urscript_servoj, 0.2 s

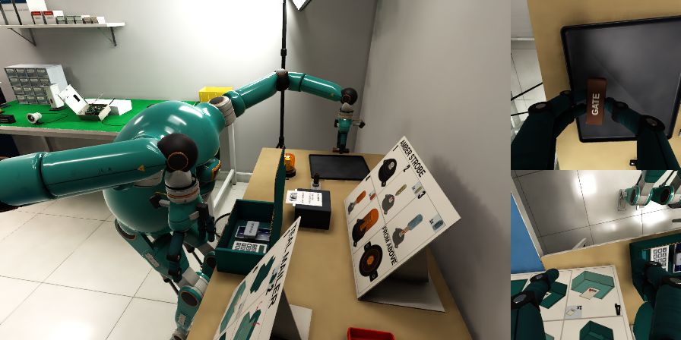R joints 108 125 -63 130 117 -93 -56, 328 -394 165, 0 0 -100, -1 100 0, 105, tips 0 -62 146, 12 60 147, -12 60 147. L joints 125 88 -106 77 -72 80 -72, 556 475 68, -1 2 -100, 12 -99 -2, 21, tips 0 19 145, 12 -19 146, -12 -19 146. Torso joints 362. Base. Camera 622 -780 615, -31 82 -48, 94 35 -2
servoj([1.8795, 2.1748, -1.0957, 2.2688, 2.0338, -1.6302, -0.9838]) # right
rq_move(42) # right
set_thumb([0.000, -0.062, 0.146]) # right
set_index([0.012, 0.060, 0.147]) # right
set_middle([-0.012, 0.060, 0.147]) # right
servoj([2.1835, 1.5439, -1.8446, 1.3380, -1.2499, 1.3938, -1.2649]) # left
rq_move(212) # left
set_thumb([0.000, 0.019, 0.145]) # left
set_index([0.012, -0.019, 0.146]) # left
set_middle([-0.012, -0.019, 0.146]) # left
set_torso([0.362])
set_base([0.000, 0.000, 0.0000])

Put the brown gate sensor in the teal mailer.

servoj([1.8810, 2.1757, -1.0939, 2.2682, 2.0353, -1.6319, -0.9840]) # right
rq_move(73) # right
set_thumb([0.000, -0.056, 0.146]) # right
set_index([0.012, 0.049, 0.147]) # right
set_middle([-0.012, 0.049, 0.147]) # right
servoj([2.2968, 1.5789, -1.8384, 1.4222, -1.2562, 1.4929, -1.1805]) # left
rq_move(242) # left
set_thumb([0.000, 0.009, 0.141]) # left
set_index([0.012, -0.012, 0.144]) # left
set_middle([-0.012, -0.011, 0.143]) # left
set_base([0.000, 0.000, -0.0001])
